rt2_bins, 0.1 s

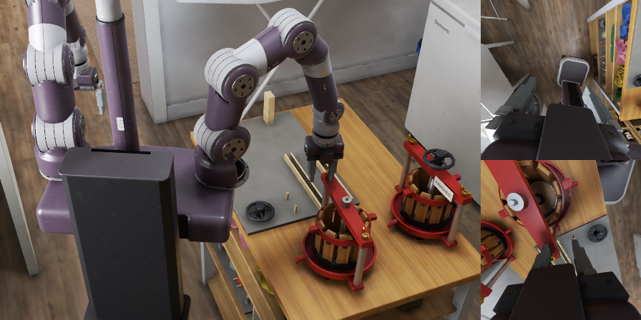R 233 -442 235, 1 -1 -100, -16 99 -1, 44. L 346 225 340, 0 0 -100, 0 -100 0, 94. Base. Camera -1123 -312 1408, 77 5 -64, 7 -100 1

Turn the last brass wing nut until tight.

0 133 133 128 128 129 136 137 128 128 128 128 128 128 0 128 128 128
